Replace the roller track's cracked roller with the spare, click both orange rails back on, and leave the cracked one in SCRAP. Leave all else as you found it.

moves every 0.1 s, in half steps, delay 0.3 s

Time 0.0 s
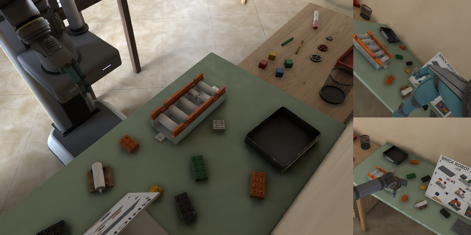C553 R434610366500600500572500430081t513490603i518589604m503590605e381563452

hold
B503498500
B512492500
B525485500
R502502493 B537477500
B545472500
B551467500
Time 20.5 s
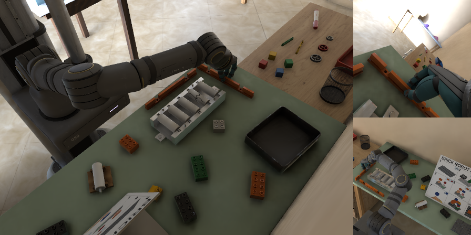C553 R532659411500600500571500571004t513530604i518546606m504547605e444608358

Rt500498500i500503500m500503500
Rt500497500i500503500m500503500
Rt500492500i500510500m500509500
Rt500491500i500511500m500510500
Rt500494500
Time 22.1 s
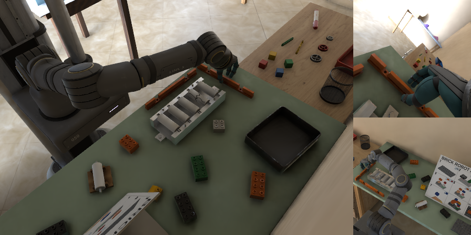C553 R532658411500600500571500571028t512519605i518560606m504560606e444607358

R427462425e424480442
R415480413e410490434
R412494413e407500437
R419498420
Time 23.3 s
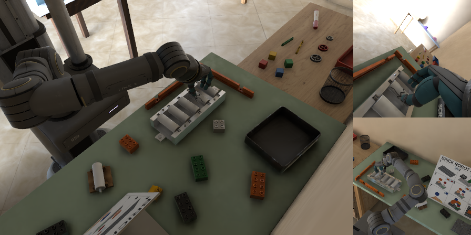C553 R509647388500600500571500571028t512519605i518560606m504560606e418602342

R499520499
R499528499
R499528499
R500526500
R499524499
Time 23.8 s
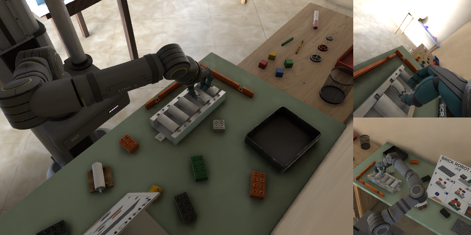C553 R509649388500600500571500571028t512519605i518560606m504560606e418602342

R499516499
hold
hold
hold
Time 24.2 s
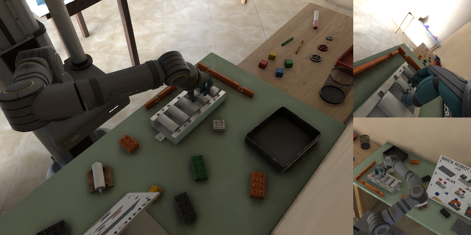C553 R509654388500600500571500571028t512519605i518560606m504560606e418604341

Rm499502500
Rt500505500i499495500m499500500
Rt500507500i499493500
Ri500492499
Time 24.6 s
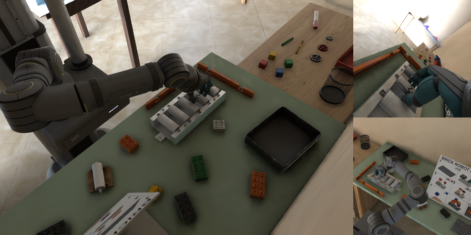C553 R509654388500600500571500571028t512519605i518560606m504559605e418604341

Rt500506500i500498499m500501500
Rt501505498i500493498m500499499
Rt501510496i499490497m500497499
R501500499t501514495i499487496m500495499
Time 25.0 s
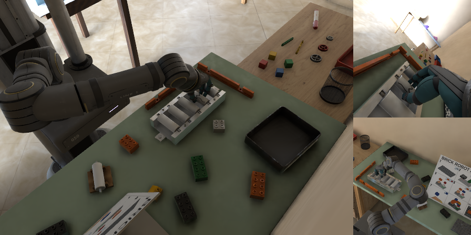C553 R509654388500600500571500571022t512523605i518557606m503558605e418604341

R501490499
R501478499
R499464499i500488497
R499456499e497492503
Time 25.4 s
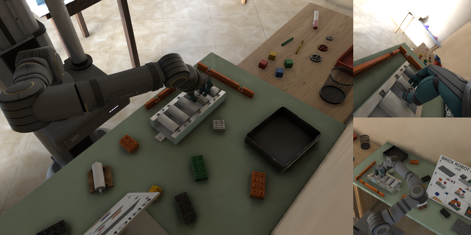C553 R509655388500600500571500571020t513524604i518556606m503557605e418604341

R499458499
R500464500
hold
R500488500
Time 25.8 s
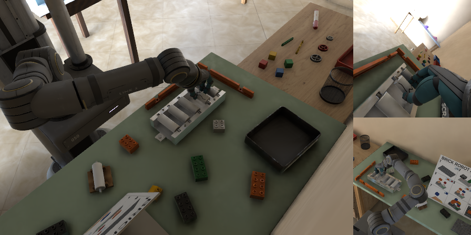C553 R509650387500600500571500571020t512524604i518556606m503557605e418602342

hold
hold
hold
R513498490501508499500
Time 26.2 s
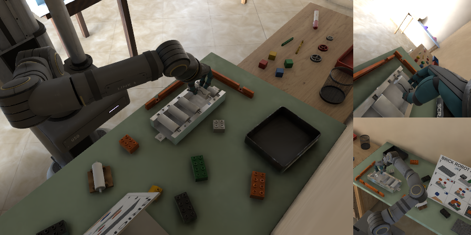C553 R509646388500600500571500571020t512524604i518556606m503557605e418601342

R530498479501516496500
R551498464503530492500
R566498453503538489500
R576498446503544486500
R580498445503544486500e522492514
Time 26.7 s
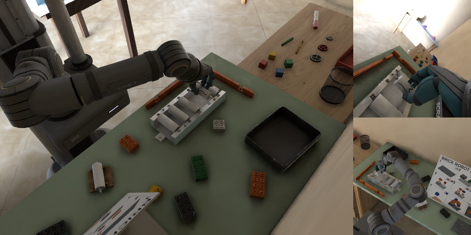C553 R511645386501600501573499568020t512524604i518556606m503557605e418601342

R581498443503546486500e528492517
R581498443503546486500e532492522
R581498443503548486500e535488527
R581498443502546484500
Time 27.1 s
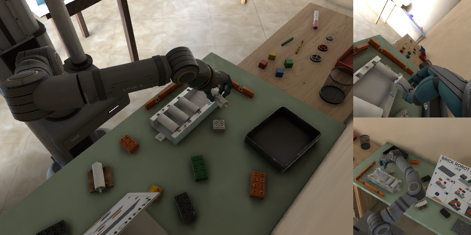C553 R523645378508600501587493549020t512524604i518556606m503557605e421599345

R583498445502546484500
R583496445502546484500
R583496445503548486500t503514496
R580496445504548485500
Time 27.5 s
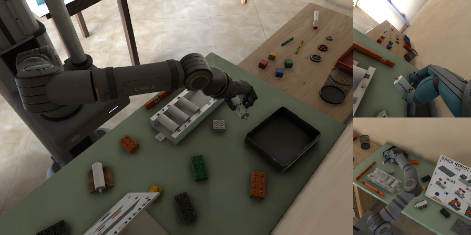C553 R537645369515599500596485524020t512524604i518556606m503557605e428598349

R580496445502546484500
R576498449502544484500
R560510461500534489500
R540520475500524492500
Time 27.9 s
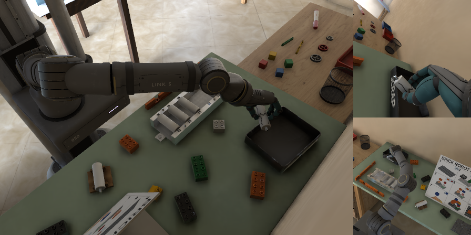C553 R551645359522598497597478498020t513524604i518556606m503557605e437598356

R520518486
R507510493e508512500
hold
hold
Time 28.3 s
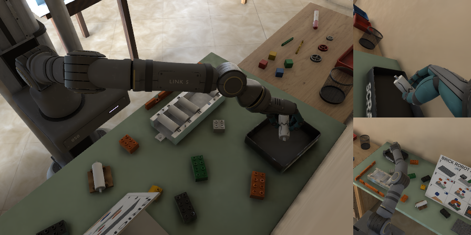C553 R562646352527596493593472477020t513524604i518556606m503557605e446602363

hold
hold
R499514499
R499530499
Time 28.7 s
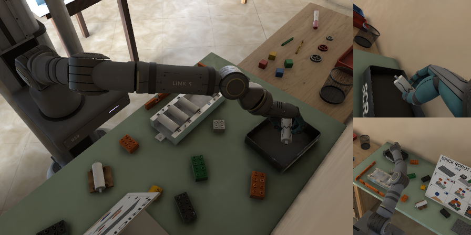C553 R563648351528596492592471475020t513524604i518556606m503557605e447603363

R499546499
R500550500
R499542501
R499532499
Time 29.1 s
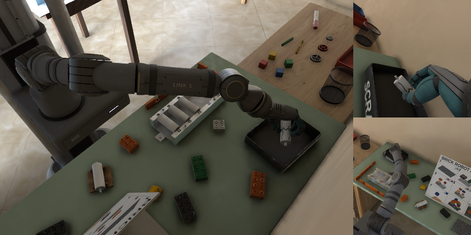C553 R563651351528596492592471475020t513524604i518556606m503557605e447604363

R499518499
R499508499t501514496m501496499
hold
hold
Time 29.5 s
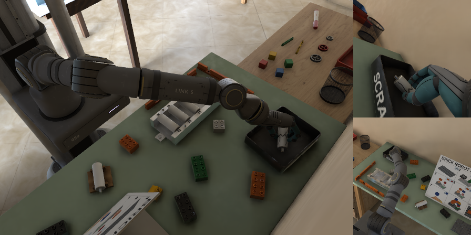C553 R563658351528596492592471475020t513524604i518556606m503557605e448606363

Rt500510497i499491498m500497499
Rt500504499i500497499m500499499
Rt500499500i500501500m500501500
Rt500499500i500501500m500501500
Rt500498500i500502500m500502500
R499500499t500498500i500502500m500503500
Rt500494500i500507499m500506500
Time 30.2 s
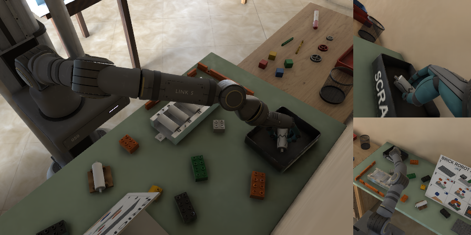C553 R563659351528596492592471475023t513522604i518557606m504558605e448606363

Rt500492500i500508499m500507500
Rt500491500m500504500
Rt500492500i500502500
Rt500493500
